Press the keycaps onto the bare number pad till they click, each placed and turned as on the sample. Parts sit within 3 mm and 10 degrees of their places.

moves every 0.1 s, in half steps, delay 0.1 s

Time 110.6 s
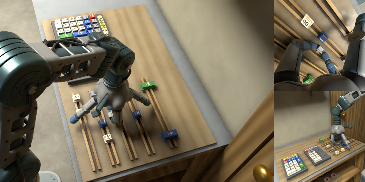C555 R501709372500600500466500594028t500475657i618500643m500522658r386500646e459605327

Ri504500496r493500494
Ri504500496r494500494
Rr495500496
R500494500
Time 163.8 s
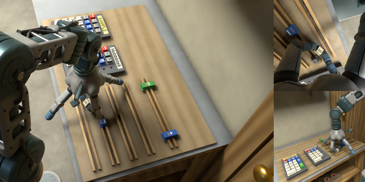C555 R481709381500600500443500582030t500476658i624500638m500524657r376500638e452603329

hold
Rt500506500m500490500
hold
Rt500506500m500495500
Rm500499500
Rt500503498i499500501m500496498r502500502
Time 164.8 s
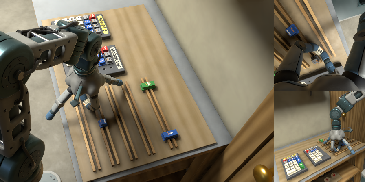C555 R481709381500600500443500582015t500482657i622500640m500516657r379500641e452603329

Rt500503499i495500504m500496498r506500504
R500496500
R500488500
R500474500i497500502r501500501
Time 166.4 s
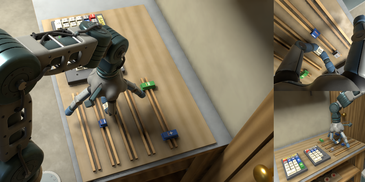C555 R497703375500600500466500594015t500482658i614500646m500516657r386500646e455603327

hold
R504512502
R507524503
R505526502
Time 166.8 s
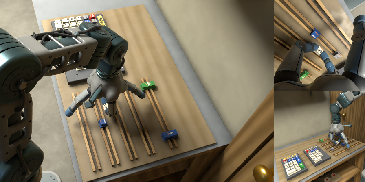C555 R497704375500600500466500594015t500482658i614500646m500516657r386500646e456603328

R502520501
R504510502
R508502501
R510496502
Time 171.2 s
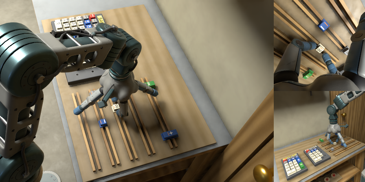C555 R505706378500600501466500594031t500475658i624500638m500525657r376500638e461605333

R496484498
R498492499
hold
hold
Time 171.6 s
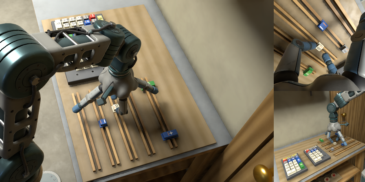C555 R504703378500600501466500594031t500475658i624500638m500525657r376500638e460605331

R500512500t500505500m500491500
R499520497
R499522497t500505500m500496500
R500514500t500505500m500496500
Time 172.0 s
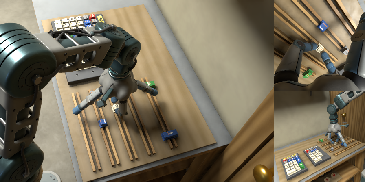C555 R504706378500600500466500594020t500479658i624500638m500518657r376500638e461605332

Rt500503499m500497499r501500501
R500500500t500504498i497500503m500493497r506500505
R501488498i494500505r507500506
R497474501t500504498i493500506r507500506
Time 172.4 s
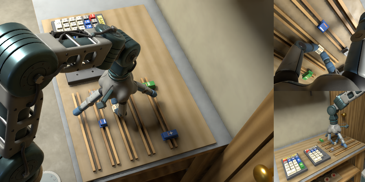C555 R504707378500600500466500594015t500483657i623500640m500516657r379500641e461605333

R488462512i494500505m500494498r507500505
R472458525504500502500t500503499i493500505r507500505
R453466541507500503500r507500505
R439478554509500504500i496500503r506500504
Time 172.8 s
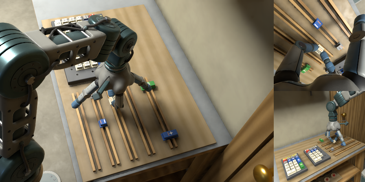C555 R500700381499600502467498594015t500483657i614500646m500516657r387500647e458604331

R431490561509498504500i495500503r505500503
R430496563511498505500
R429500560511500505500
R429500560512500503500i498500501
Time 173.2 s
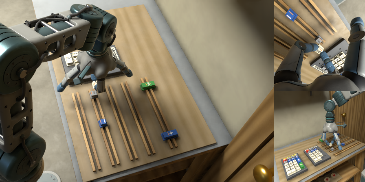C555 R486698394497600509466490594015t500482657i609500650m500516657r393500651e454603332

R430500563512500503500
R434500560511500505500
R442504551511500505500
R454510539509498504500
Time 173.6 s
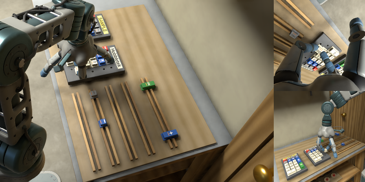C555 R471698407494598517467482593015t500482657i607500650m500516657r393500651e451603335

R474516524
R489522510
R497516501
hold
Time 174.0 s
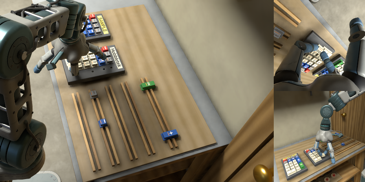C555 R466701411493598519467479592015t500482657i607500650m500516657r393500651e450603338

hold
hold
R502502501
R499506502
R499508502
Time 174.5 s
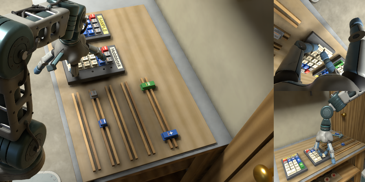C555 R466702411493598520467479592015t500482657i607500650m500516657r393500651e451603338

R500508500
hold
hold
hold
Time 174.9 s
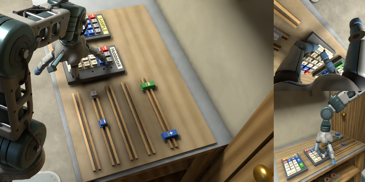C555 R466703411493598520467479592015t500482657i607500650m500516657r393500651e451603339

Rt500502499m500497498
Rt500501500m500501500
Rt500498500m500502500
Rt500495500m500504500
Rt500492500i505500497m500507500r495500497
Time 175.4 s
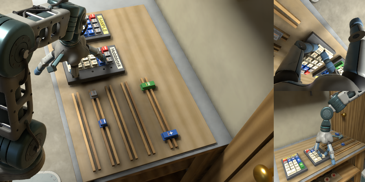C555 R466703411493598520467479592017t500482657i607500650m500517657r393500651e451603339

Rt500495500i510500493m500507500r489500493
Ri512500492m500508501r487500491
Ri511500492m500503500r489500492
R500498500i508500494r493500494
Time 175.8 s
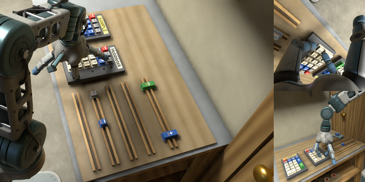C555 R466703411493598520467479592030t500475657i616500645m500524657r384500645e451603339

R501494498498500499500
R503492488495500498500r497500497
R509494475491500496500i502500498
R508502473490500498500i501500499
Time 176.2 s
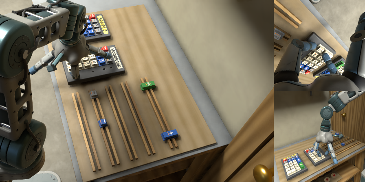C555 R466702410494598518467481592031t500475657i623500639m500525657r377500639e451603339

R505512483
R502520495
R501524498m500500501
R502526496
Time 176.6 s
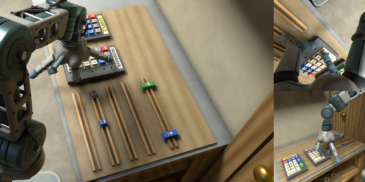C555 R467703407495599515466484593030t500475657i624500638m500524656r376500638e451603338

hold
R502510495m500502503
R502490495m500503504
R514480484492502499500
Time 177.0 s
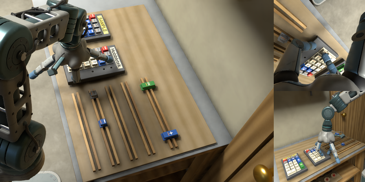C555 R467703407494599516466483593030t500475657i624500638m500524656r376500638e451603338

R537480466487500494500
R559492445484500493500m500499499
R571508433479500493500
R566516435483500495500
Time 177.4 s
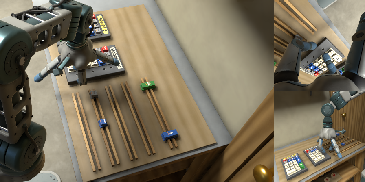C555 R475700400497600508466491594032t500475657i624500638m500526659r376500638e451603335

R547514453491500496500
R527510473
hold
hold
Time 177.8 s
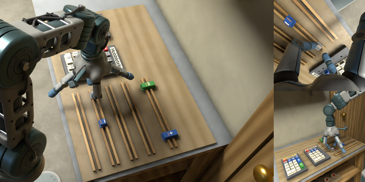C555 R485703390500600501466499594031t500475657i624500638m500525658r376500638e453603335

hold
hold
R501510498t500505500m500495500
R501520498
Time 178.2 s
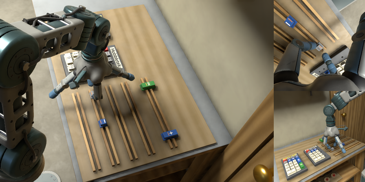C555 R485703389500600500466500594031t500475657i624500638m500525658r376500638e453603335

R503522499t500505500m500495500
R500516500t500505500m500495500
R500508500t500501500m500498499
R500500500t500504498i497500503m500493497r502500502
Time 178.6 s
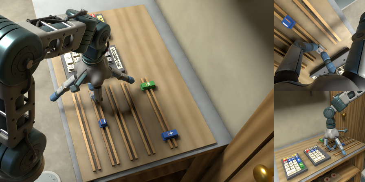C555 R486707389500600500466500594019t500481657i624500638m500519658r376500638e454604336

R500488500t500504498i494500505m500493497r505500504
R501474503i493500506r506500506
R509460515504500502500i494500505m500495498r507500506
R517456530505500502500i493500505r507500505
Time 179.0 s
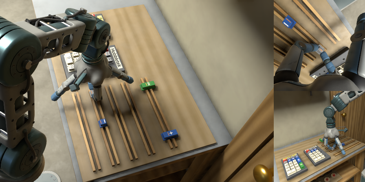C555 R486705389500600501466500594015t500483657i619500643m500516657r380500642e454603335

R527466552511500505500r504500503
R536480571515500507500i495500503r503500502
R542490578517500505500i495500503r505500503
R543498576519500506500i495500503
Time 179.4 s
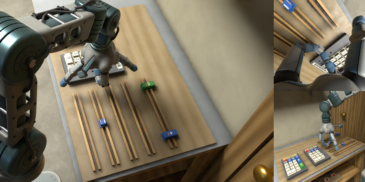C555 R491698400497600507466492594015t500483657i612500648m500516657r386500647e457604339

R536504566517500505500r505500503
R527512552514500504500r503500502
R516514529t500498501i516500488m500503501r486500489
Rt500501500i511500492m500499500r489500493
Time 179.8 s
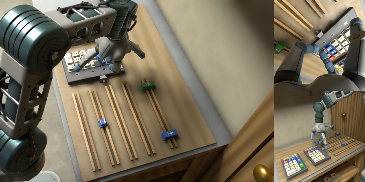C555 R498699414493598518467481592007t500486656i608500650m500512655r392500650e464608348

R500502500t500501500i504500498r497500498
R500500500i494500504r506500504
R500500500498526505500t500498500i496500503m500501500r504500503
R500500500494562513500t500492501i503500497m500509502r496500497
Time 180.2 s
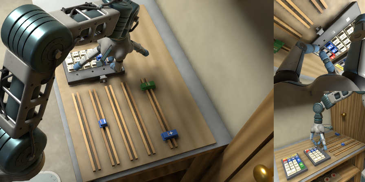C555 R499699415493598519467480592006t500487656i616500645m500511655r385500645e465609349

R500500500495584517500t500488502i510500492m500514503r491500493
R500500500495590517500t500489501m500514502r491500492
R500498500495590517500t500493501i506500495
R500500500493588516500
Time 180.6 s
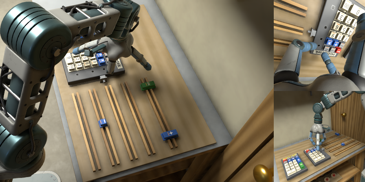C555 R499700415493598519521483596029t500475657i621500641m500523657r379500641e464608350

R500500500493588516500
R500500500495588517500
R492494488494570513500
R482486472491544505500r500500501
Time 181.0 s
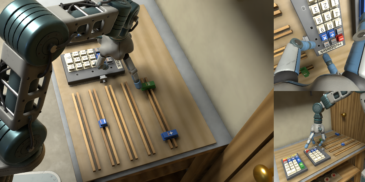C555 R499699416493598519576493564036t500472658i624500638m500528657r376500638e463607351

R473490457489530500500
R467506450487528499500
R476522461489522500500
R488530482
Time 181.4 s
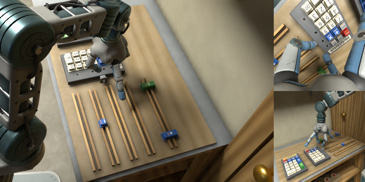C555 R494699407496599514592498540036t500472658i624500638m500528657r376500638e457604346

R497524497
hold
Rr500500499
hold
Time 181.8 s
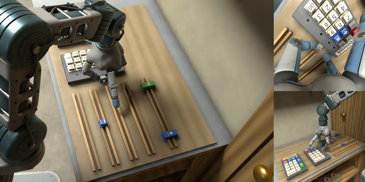C555 R493703405497599511593499536036t500472658i624500638m500528657r376500639e457604347

hold
R500512500
R500522500
R500526500
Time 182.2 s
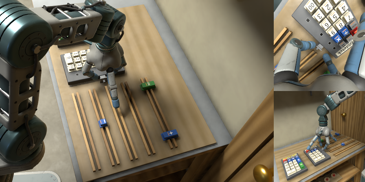C555 R492705405497599511593499536036t500472658i624500638m500528657r376500638e457604347

R500520500
R500514500
R500510500
hold
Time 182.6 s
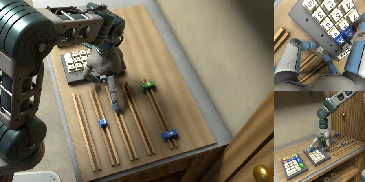C555 R493709405497599511593499536036t500472658i624500638m500528657r376500638e458605349

hold
hold
Rt500506500m500490500
hold
Rt500506500m500495500
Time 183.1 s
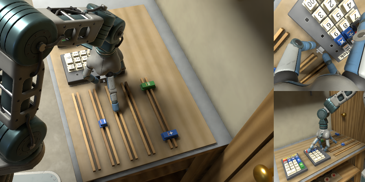C555 R493709405497599511593499536029t500475658i624500638m500523658r376500638e458605349

Rt500506500m500496500
Rt500503498i498500502m500496498r501500501
Rt500502498i495500504m500495497r503500503
Rt500503498i494500505m500493497r504500504
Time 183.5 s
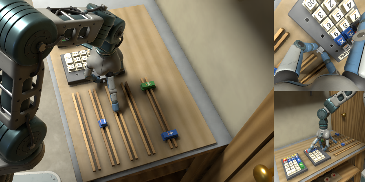C555 R493709405497599511593499536021t500480657i623500639m500520658r377500639e458605349

Ri494500505m500494498r504500503
Ri495500504r503500502
Ri496500503r503500502
R500496500i497500502r505500504
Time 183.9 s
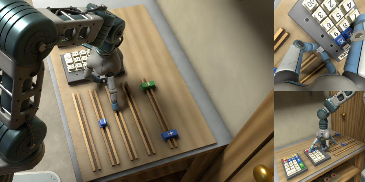C555 R493709405497599511593499536021t500480657i616500645m500519658r381500643e458605349

R500488500
R500478500
R500470500
R500468500
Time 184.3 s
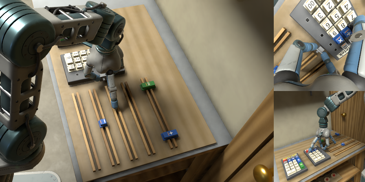C555 R493706405497599511593499536021t500480657i614500646m500519658r386500646e458605348

R500474500
R500484500501482498500
R502492501502448495500
R500498500502424490500
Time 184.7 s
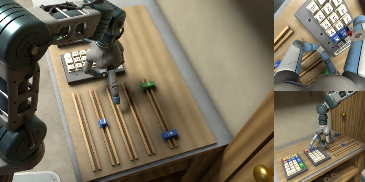C555 R492701405497599512589497545021t500480657i614500646m500519658r386500646e456604346

R501500498502416490500
R500500500502416490500
R500500500502418490500
R500500500502418490500
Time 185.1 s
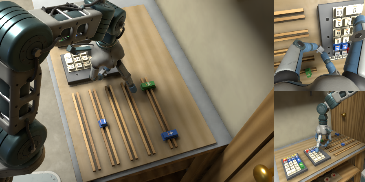C555 R493701405497599512547491588021t500480657i614500646m500519658r386500646e457604345

R500500500502416490500
R502498490501432492500
R502492475498460495500
R504488451495478498500
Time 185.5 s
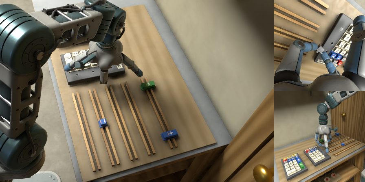C555 R493701404497599511496488599021t500480657i614500646m500519658r386500646e458605343

R507490426493480497500
R509494410491476496500
R511498406489474495500
R509502416488476497500
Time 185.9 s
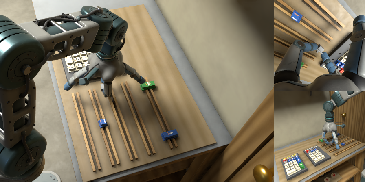C555 R495699388498600506479494598021t500480657i614500646m500519658r386500646e455603335

R507506431490480498500
R506514452495488498500
R503524477
R501524494
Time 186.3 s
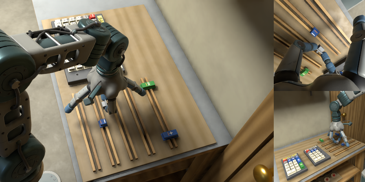C555 R496701375500600501467499594021t500480657i614500646m500519658r386500646e453603327

R499512502498500499500
hold
hold
hold
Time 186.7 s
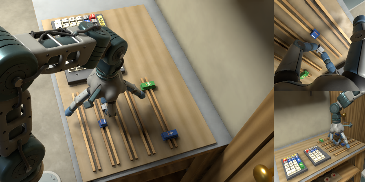C555 R496703375500600500467500594021t500480657i614500646m500519658r386500646e454603328

R506516501
R510530502
R507528503
R504516502500498500500
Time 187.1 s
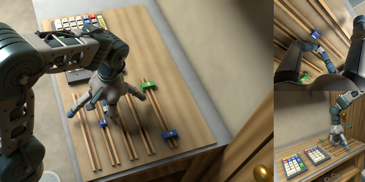C555 R498707375500600500467500594021t500480657i614500646m500519658r386500646e456603330

R502506501
R506502501
R509500504
R509500504
